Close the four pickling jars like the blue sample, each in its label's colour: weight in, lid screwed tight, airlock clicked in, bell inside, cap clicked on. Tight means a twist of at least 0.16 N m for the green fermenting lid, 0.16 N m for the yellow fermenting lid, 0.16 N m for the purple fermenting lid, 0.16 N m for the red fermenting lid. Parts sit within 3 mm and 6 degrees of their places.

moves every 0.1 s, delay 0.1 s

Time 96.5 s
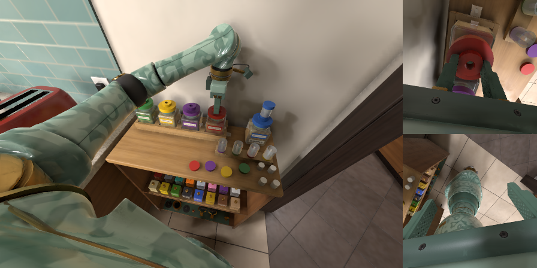C548 R600536239501600500555499416110e623514179 L516581356500600501473501404035e450548334 E527548

hold
L500500500500500500511
hold
hold
hold
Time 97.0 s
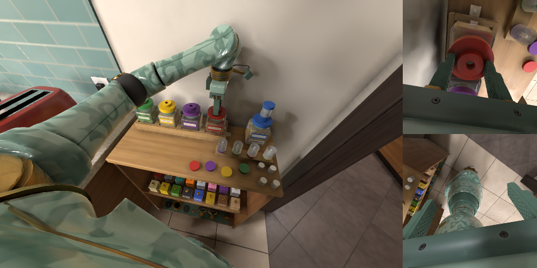C548 R600536239501600500555499416110e623514179 L516581356500600501472501404046e450548334 E527548

L500499499500497500500
L500499499500479500500
L499499500500459500500
L499499500500448500500e495486502
L499499500500446500500
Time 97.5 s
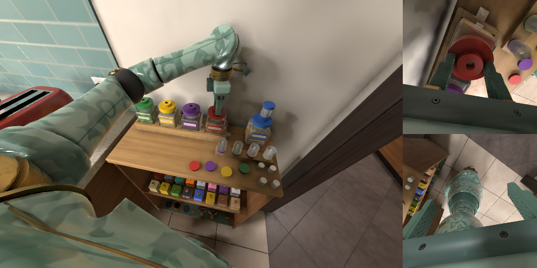C548 R600536239501600500555499416110e623514179 L516580356500600501522501402046e449543335 E527548

L500500500500447500500
L500499500500447499500
L500499499500447499500
L500499499500447500500e499488500
L500499499500447500500
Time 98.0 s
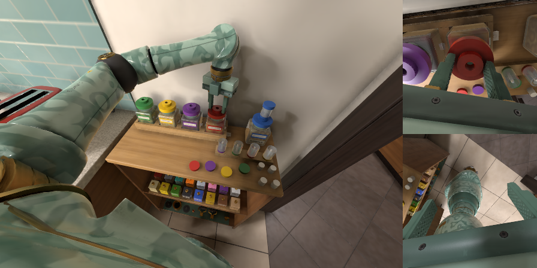C548 R600536238501600500555499416110e623514179 L516580356500600500593500463046e447535335 E527548

L500500500500447500500
L499499500500447500500
L500499499500447500500
L500499499500447500500
L500500500500450500500
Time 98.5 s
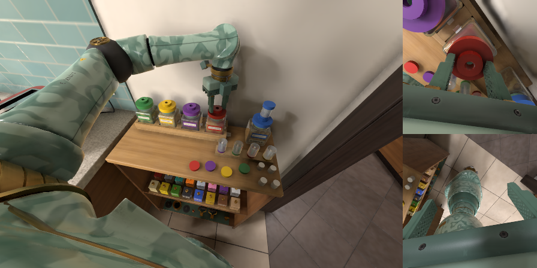C548 R600536238501600500555499416110e623514179 L516580355500600500588500548046e447529335 E527548

L500500500500468500500
L500499500
hold
hold
L499500500500500499485
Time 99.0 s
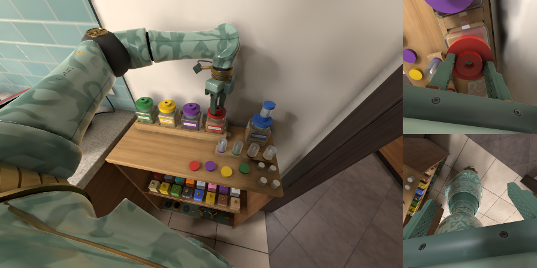C548 R600536238501600500555499416110e623514179 L517580356500600500563500577046e447525334 E527548

hold
hold
L500500500
L500500500501504500500
L500500500500522500500e499510501
L500500500500542500500
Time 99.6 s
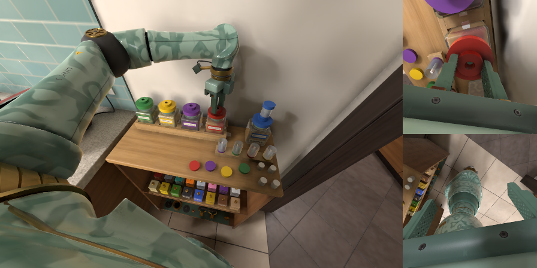C548 R600536238501600500555499416110e623514179 L516580355500600500567500574037e447527334 E527548

L500500500500552500500
L500500500500553500500
L500500500500553500500
L500500500500554500500
L500500500500554499500
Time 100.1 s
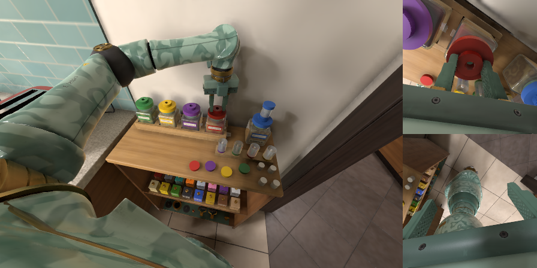C548 R600536239501600500555500416110e623514179 L516581355500600500599500489037e447534335 E527548

L500500500500553499500e501517500
L500500500500553500500
L500500500500553499500
L500500500500553499500e502518499
L500500500500553500500
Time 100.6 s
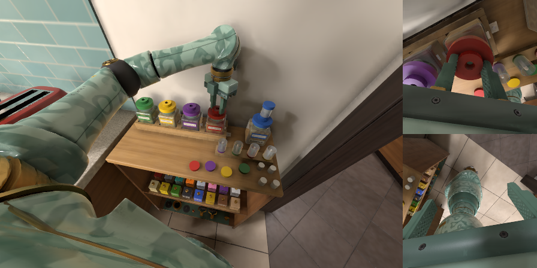C548 R600536239501600500555500416110e623514179 L516581356500600501547500412037e449542335 E527548

L500500500500553500500
L500499500500550500500
L500499500500532500500
hold
hold
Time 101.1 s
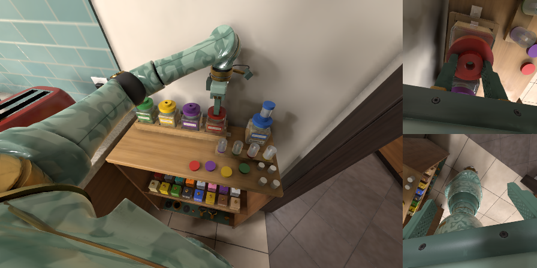C548 R600536239501600500555500416110e623514179 L516581356500600501472501404037e450547334 E527548

hold
L500499500500500500510
L500499500500500500509
hold
hold
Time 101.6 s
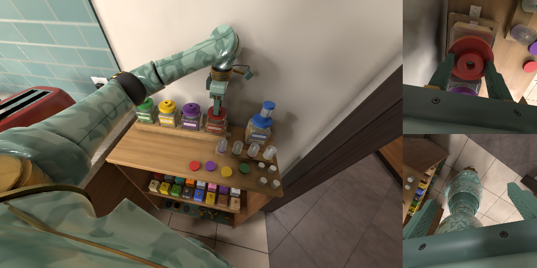C548 R600536239501600500555499416110e623514179 L516581356500600501472501404046e450547334 E527548

L499500499500488500500e499501500
L499500499500467500500
L499500500500452500500
L499499500500447500500
L499499500500446499500e496487501
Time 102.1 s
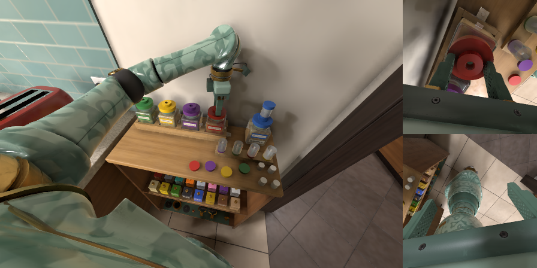C548 R600536238501600500555499416110e623514179 L516581356500600501522501402046e449542335 E527548

L500499499500446499500
L500500499500446500500
L500500499499446500500
L500499500500446500500
L500499500500447500500
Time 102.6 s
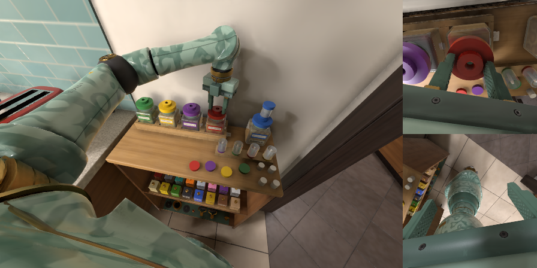C548 R600536239501600500555499416110e623514179 L516581356500600500594500465046e447534335 E527548

L500499500500447500500e498489499
L500499500500446500500
L500499500500446500500
L499499500500447500500
L499500499500458500500
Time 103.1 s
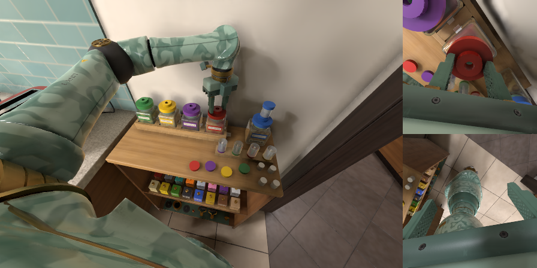C548 R600536239501600500555499416110e623514179 L517581356500600500581500559046e447527334 E527548

L500500499500479499500
hold
L500499500500500500500
hold
hold
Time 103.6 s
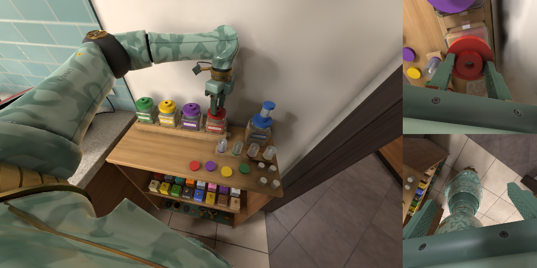C548 R600536239501600500555499416110e623514179 L517581356500600500561500579046e447526334 E527548

L499500499500500500484
hold
hold
L500499500
hold
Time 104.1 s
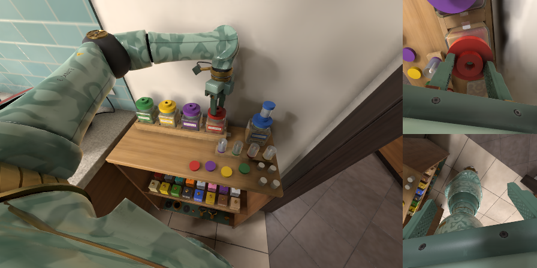C548 R600536239501600500555499416110e623514179 L516581356500600500561500579034e447526334 E527548

hold
L500499500500512500500
L500499500500533500500
L500499499500548500500
L500499499500553500500
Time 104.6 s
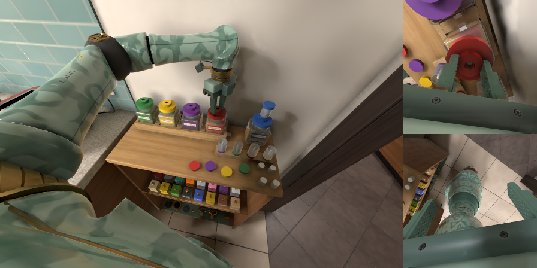C548 R600536239501600500555499416110e623514179 L516581355500600500587500548034e447529335 E527548

L500499499500553500500
L500499499500553500500e501518501
L500499499500553499500
L500499499500553499500
L500499499500554500500
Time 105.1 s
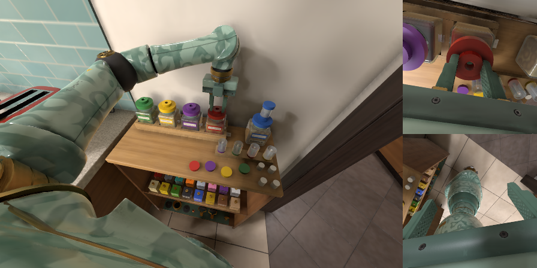C548 R600536239501600500555499416110e623514179 L516581355500600500589500455034e447537335 E527548

L500499499500553500500
L500499499500553499500
L499499499500553500500e503517499
L499499500500554500500
L499499500500553500500
